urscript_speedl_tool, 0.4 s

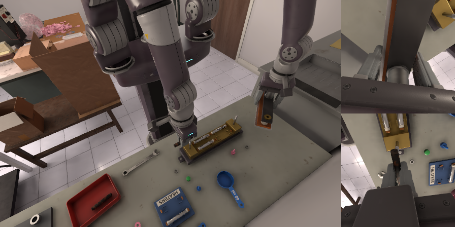R 1 478 279, 0 100 1, 47 0 -88, 11. L 340 471 432, 0 100 1, -91 0 41, 56. Base. Camera 1436, -7 76 65, 100 9 0

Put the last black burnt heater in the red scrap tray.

speedl(in_tool([-0.264, -0.028, 0.043, -0.01, 0.00, -0.14]), a=5) # right
rq_move(255) # right
speedl(in_tool([0.001, 0.000, 0.000, 0.00, 0.00, 0.00]), a=5) # left
rq_move(132) # left
set_base([0.000, 0.000, 0.000])
